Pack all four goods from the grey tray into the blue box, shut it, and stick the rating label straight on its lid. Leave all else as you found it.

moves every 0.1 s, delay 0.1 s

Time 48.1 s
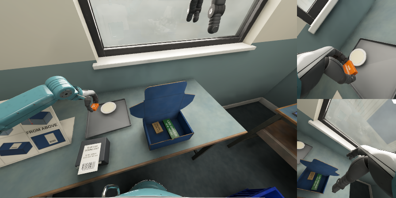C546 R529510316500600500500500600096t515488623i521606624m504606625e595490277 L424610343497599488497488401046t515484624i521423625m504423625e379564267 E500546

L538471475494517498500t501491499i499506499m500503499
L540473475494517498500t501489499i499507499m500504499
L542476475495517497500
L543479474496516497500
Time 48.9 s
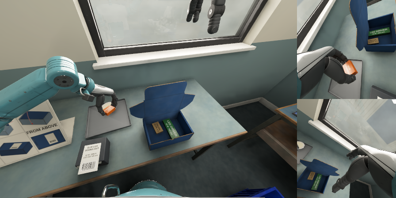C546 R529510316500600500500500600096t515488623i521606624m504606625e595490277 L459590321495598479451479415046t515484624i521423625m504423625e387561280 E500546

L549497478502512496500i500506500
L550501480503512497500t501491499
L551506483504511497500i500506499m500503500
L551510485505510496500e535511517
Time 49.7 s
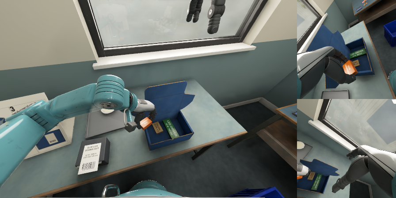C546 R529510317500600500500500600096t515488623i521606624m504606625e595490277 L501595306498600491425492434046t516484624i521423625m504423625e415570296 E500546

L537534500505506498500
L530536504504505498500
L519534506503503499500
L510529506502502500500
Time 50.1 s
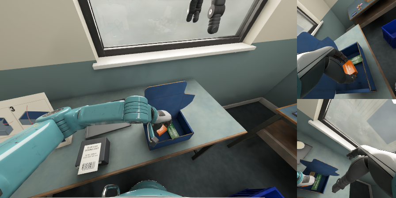C546 R529510316500600500500500600096t515488623i521606624m504606625e595490277 L518609306500600498419498441046t516484624i521423625m504423625e427578295 E500546

L503518504
L500507502
L499501501
hold
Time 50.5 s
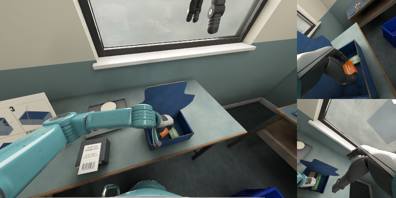C546 R529510316500600500500500600096t515488623i521606624m504606625e595490277 L520617308499600500418499443046t516484624i521423625m504423625e428582294 E500546

hold
hold
L499519503
L498537505e495512490
L498544504e495514488
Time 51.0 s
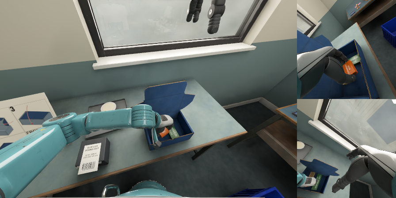C546 R529510316500600500500500600096t515488623i521606624m504606625e595490277 L520620308500600500418499443046t516484624i521423625m504423625e428583293 E500546

L500539501e498514489
L500532500
L500524500
L500514500
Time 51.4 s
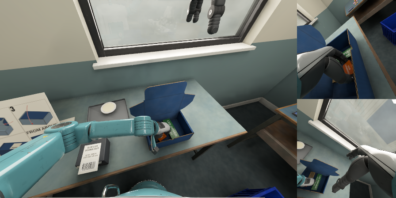C546 R529510317500600500500500600096t515488623i521606624m504606625e595490277 L520636309499600500418499443046t516484624i521423625m504423625e427589288 E500546

L500507499t500494499i500504499m500502499
L500503500t500498500i500501500m500501500
Lt500501500i500499500m500499500
Lt500501500i500498500m500498500
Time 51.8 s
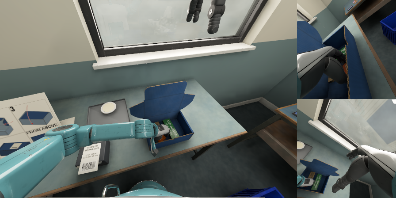C546 R529510316500600500500500600096t515488623i521606624m504606625e595490277 L520641309500600500418499443047t516484624i521423625m504423625e427590287 E500546

Lt500502500i500498500m500498500
Lt500502500i500498500m500497500
Lt500505500i500495500m500495500
Lt500505500i500495500m500495500
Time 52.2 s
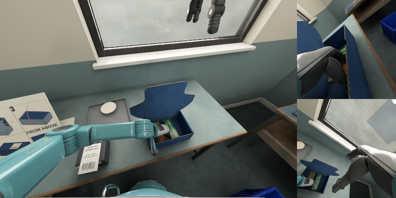C546 R529510316500600500500500600096t515488623i521606624m504606625e595490277 L520641309500600500418499443051t515486624i521421625m504420625e427590287 E500546

Li500496500
hold
hold
hold
L499482499
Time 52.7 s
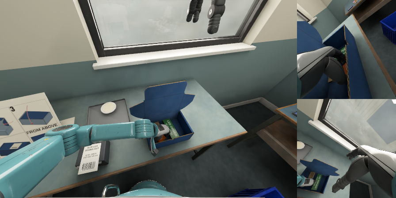C546 R529510316500600500500500600096t515488623i521606624m504606625e595490277 L520641309500600500418499443061t515491624i521416625m504416625e427590287 E500546

L498463499
L495452499
L492449498500500500500e493478515
L489447497e491475515
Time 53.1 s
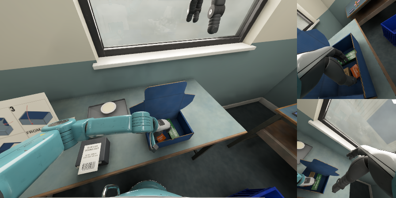C546 R529510316500600500500500600096t515488623i521606624m504606625e595490277 L518625309500600500418500443061t515491624i521416625m504416625e426586290 E500546

L486447497e491475513
L483449497e489475511
L480451498t500502500i500498500m500498500e487473510
L476452500499499501500
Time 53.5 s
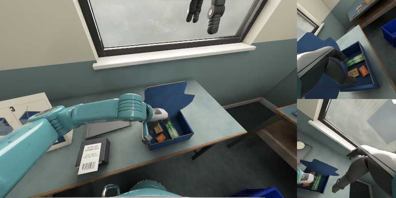C546 R529510317500600500500500600096t515488623i521606624m504606625e595490277 L512603308500600500418500443061t515491624i521416625m504415625e422576296 E500546

L473453502499499502500i500498500m500498500
L470455504499499502500t500503500i500496500m500496500
L467458507499499502500i500497500m500497500
L464462512499498502500t500505500i500495500m500495500
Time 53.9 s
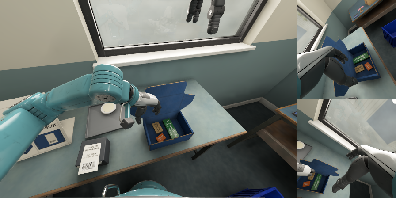C546 R529510317500600500500500600096t515488623i521606624m504606625e595490277 L500583309498600499419498441067t515494625i521412625m504412625e414564298 E500546

L461467516t500503500i500498500m500498500
L459473521499498501500t500505500i500495500m500495500
L457479526t500503500i500497500m500497500
L457487530500498501500t500506500i500495500m500494500
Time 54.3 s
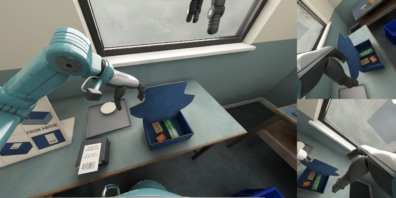C546 R529510317500600500500500600096t515488623i521606624m504606625e595490277 L483570316497600498421496439076t515499625i521407625m504408625e403555295 E500546

L458494532500498501500t500503500i500498500m500497500
L459502534500497501500t500505500i500495500m500495500
L460508536501497500500m500497500
L462513536501497500500t500505500i500495500m500495500
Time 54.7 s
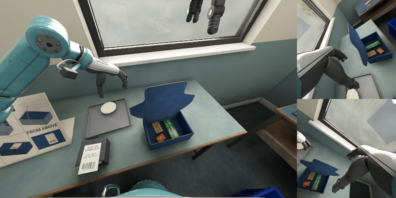C546 R529510317500600500500500600096t515488623i521606624m504606625e595490277 L464568330496600498423496437087t515504625i521402625m504402625e393554288 E500546

L464518536501498500500t500503500m500497500
L466524535502498499500t500504499i500496499m500495500
L467528533502497498500
L469532531502497498500t500504499i500496499m500495500
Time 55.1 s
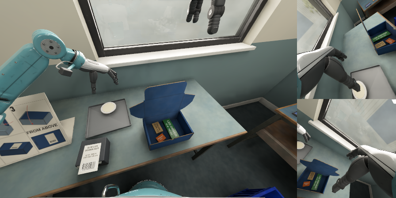C546 R529510317500600500500500600096t515488623i521606624m504606625e595490277 L449577345498600499425498434096t515509624i522398625m504397625e388557283 E500546

L472536529502497498500
L475540526
L477543524502498499500
L480546520502497498500
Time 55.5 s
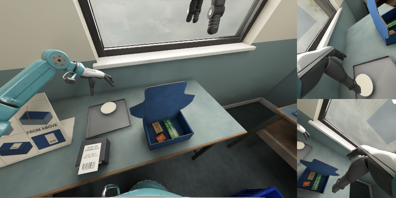C546 R529510317500600500500500600096t515488623i521606624m504606625e595490277 L438592357501600501427501432096t515512623i522394624m504394626e388562280 E500546

L483549516
L488549511501499499500
L492548508e507515498
L495542504501499500500e506512499
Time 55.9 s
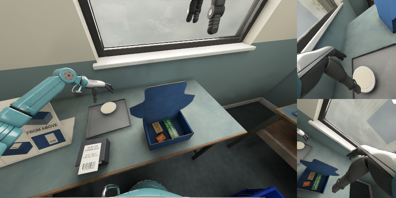C546 R529510317500600500500500600096t515488623i521606624m504606625e595490277 L431613364503600502429504430096t515512623i522394624m504394625e391570279 E500546

L497534502e506511499
L499520500
hold
hold
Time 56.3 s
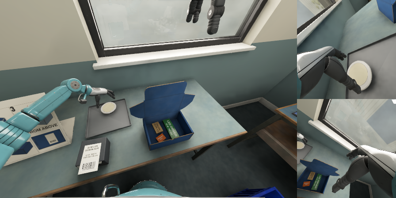C546 R529510317500600500500500600096t515488623i521606624m504606625e595490277 L430625365503600503429504429096t515512623i522394624m504394625e393574279 E500546

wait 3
Lt500501500i500498500
Lt500507497i500492496m500496497
Lt498515492i499486492m500488492
Lt500520488i499481487m500482488
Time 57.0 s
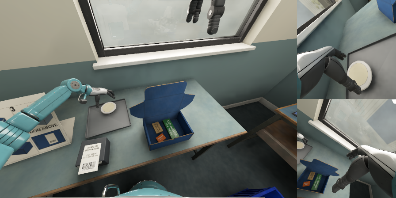C546 R529510317500600500500500600096t515488623i521606624m504606625e595490277 L430625365503600503429504429096t515515622i522392623m504392624e393574279 E500546

Lt500517488i500481486m500482487
Lt499510491m500487490
Lt501504495i500494493
Lt501502497
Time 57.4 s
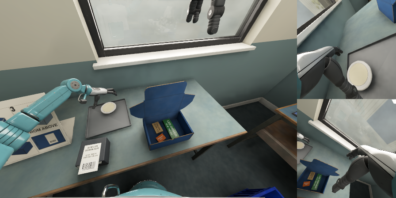C546 R529510317500600500500500600096t515488623i521606624m504606625e595490277 L430625365503600503429504429096t514535609i521372609m504372610e393574279 E500546

Li500499498
L500503500t500494505i500504504m500505504
L500508501t500495505
L501512501t500490508i500510508m500510508
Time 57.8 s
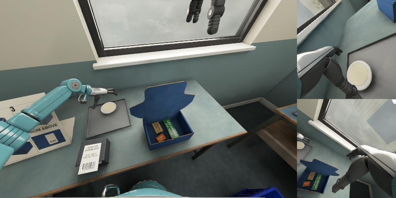C546 R529510317500600500500500600096t515488623i521606624m504606625e595490277 L430626365503600503429504429096t515533609i521372609m504372611e393575279 E500546

L501514500t500491507i500509507m500508507
L500514500t500495503i500504502m500501500
L500514500t500504497i500501501m500501501
L500515500t500500499i500504503m500505503
